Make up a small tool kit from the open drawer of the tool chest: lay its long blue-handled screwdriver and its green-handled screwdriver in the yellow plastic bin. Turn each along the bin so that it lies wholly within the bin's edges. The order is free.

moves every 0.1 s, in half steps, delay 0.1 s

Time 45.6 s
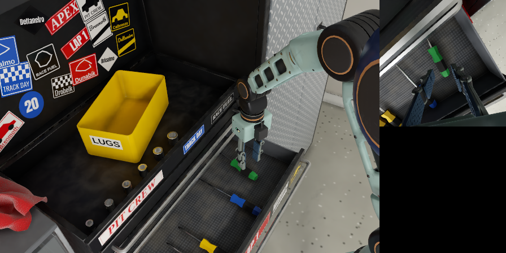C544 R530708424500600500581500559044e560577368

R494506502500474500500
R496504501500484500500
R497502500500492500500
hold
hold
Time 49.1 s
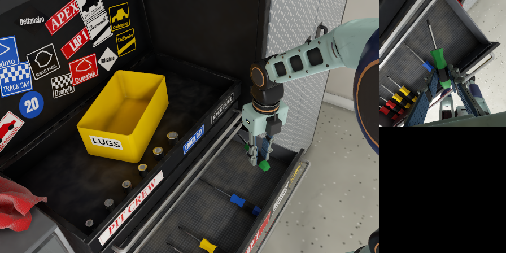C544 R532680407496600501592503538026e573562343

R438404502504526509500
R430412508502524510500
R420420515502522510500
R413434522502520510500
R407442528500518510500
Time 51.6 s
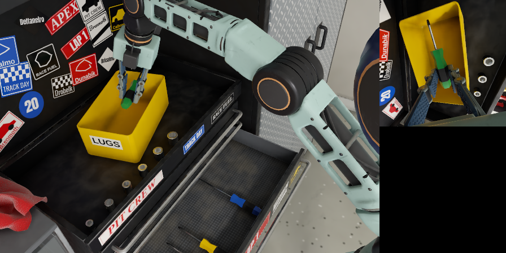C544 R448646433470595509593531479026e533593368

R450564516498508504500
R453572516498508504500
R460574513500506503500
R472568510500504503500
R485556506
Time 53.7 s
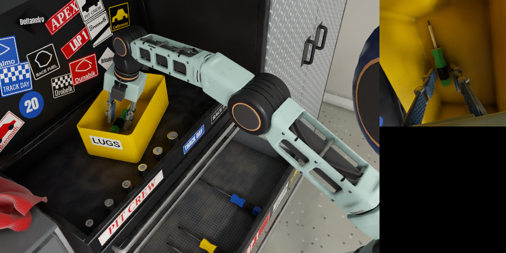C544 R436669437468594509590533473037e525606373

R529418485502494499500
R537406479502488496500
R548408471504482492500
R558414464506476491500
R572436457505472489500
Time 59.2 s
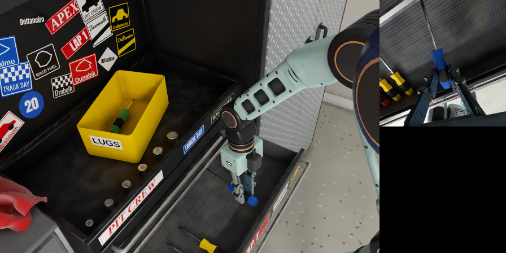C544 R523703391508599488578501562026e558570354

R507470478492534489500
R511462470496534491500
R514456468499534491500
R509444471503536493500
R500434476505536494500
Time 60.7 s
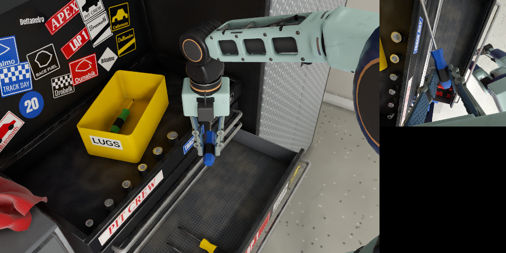C544 R496651392498600501600502491026e565563338

R411462543506510513500
R409466544506510513500
R407470545506508513500
R406476547505506514500
R405480549504508512500
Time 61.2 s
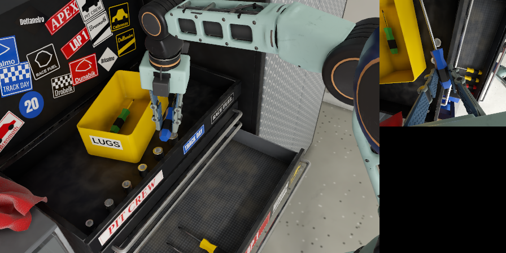C544 R471642404488599506598513483026e550571348

R407486548502508510500
R408498547502508510500
R415508542501506509500
R440512532502504506500
R463514521501504504500
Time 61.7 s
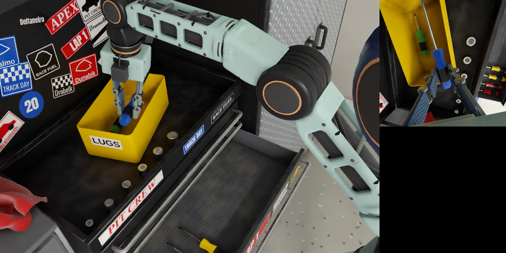C544 R449642416482598508595519477026e532588360

R484508509
R495502503
hold
hold
R493512505
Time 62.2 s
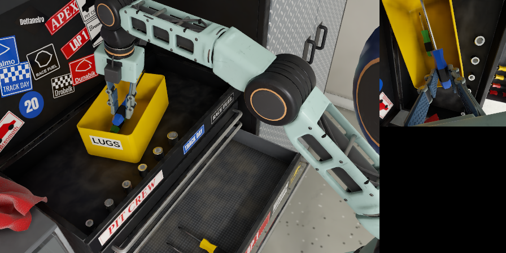C544 R447643417481598508595520476026e530590361

R484530509499502498500
R475560510498504497500
R471584508496506498500
R478592503
R487584502498502501500
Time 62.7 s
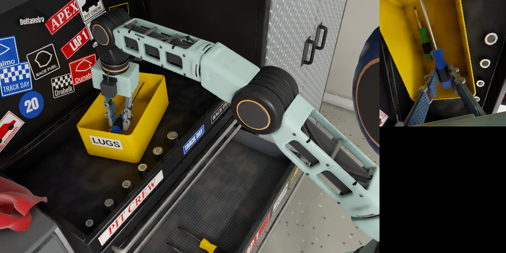C544 R441660419483598506594518472026e525599364

R493566500498502501500
R496548501
R497530500
R500514500
hold
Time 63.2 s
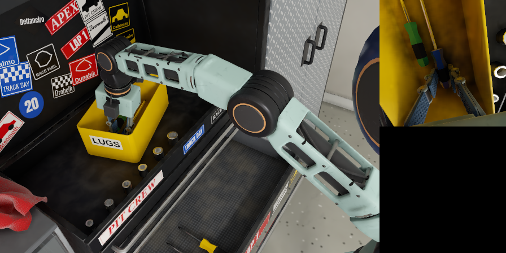C544 R440672419483598506594518471026e524600364

R500500500
R500500500
hold
R500500500500500500510
hold
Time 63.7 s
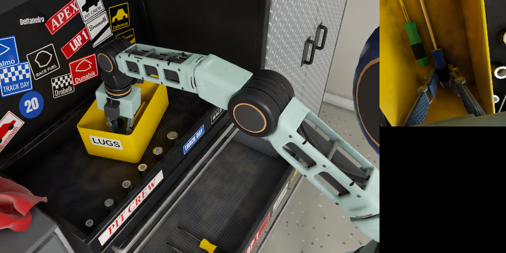C544 R440672419483598506594518471026e524600364

hold
hold
R500498500
R502492499
R504480499
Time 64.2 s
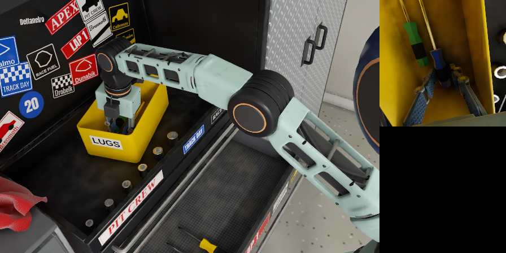C544 R440671419483598506594518471037e524600364

R503458498
R502440496
R499424491501500502500
R501416487503500500500
R511416478504500502500
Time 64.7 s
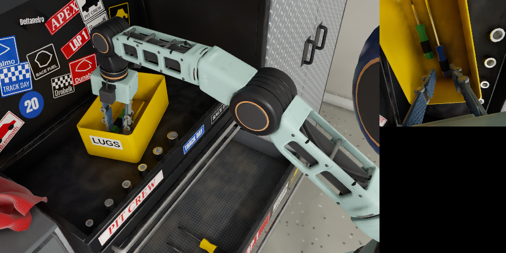C544 R440654417482598507594519472037e525598363

R518428473504500502500
R522446475504500502500
R517470483
R510488493
R503496498
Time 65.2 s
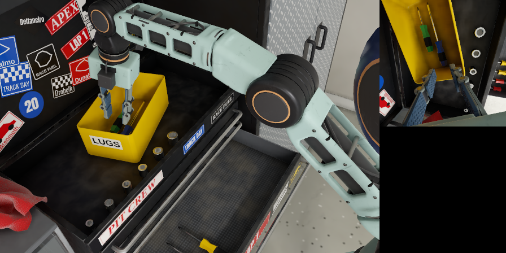C544 R444642412480598510594522472037e531588357

hold
hold
R511496495500500500540
R524492486500500497540
R545484473500500497540
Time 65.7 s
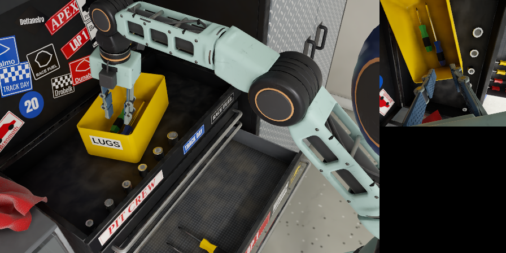C544 R447641411481598510594521472047e533585356

R560478463500500497540
R572474460500500497540
R573474458501500494540
R572476457500500493540
R567476460499500496537
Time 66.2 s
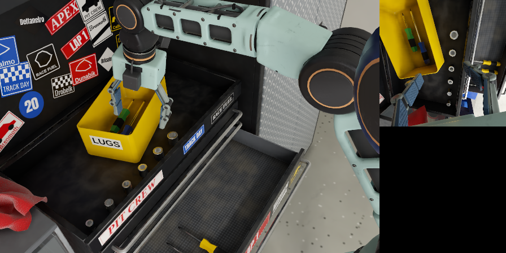C544 R465635400484598511594518472116e550570344

R551482472499502496500
R533488481
R513496491
hold
hold
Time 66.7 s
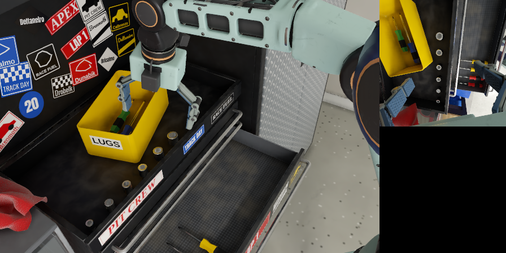C544 R473632395486598511594517471138e557566340

hold
hold
hold
hold
hold
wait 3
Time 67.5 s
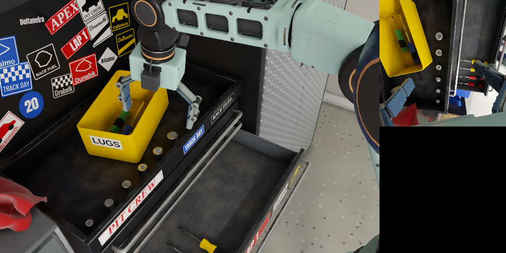C544 R473632395486598510594516471138e556566340

hold
hold
hold
hold
hold
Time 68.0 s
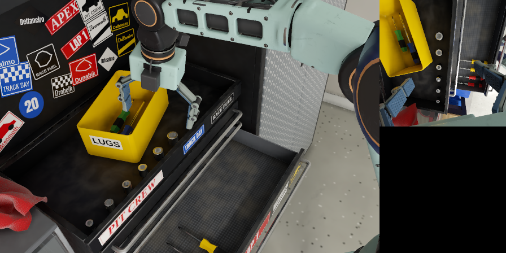C544 R473632395486598510594516471138e556566340

hold
hold
hold
hold
hold
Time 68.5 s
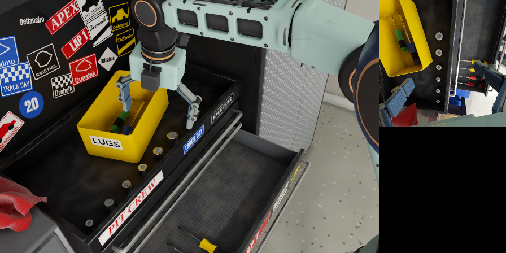C544 R473632395486598510594516471138e556566340

done
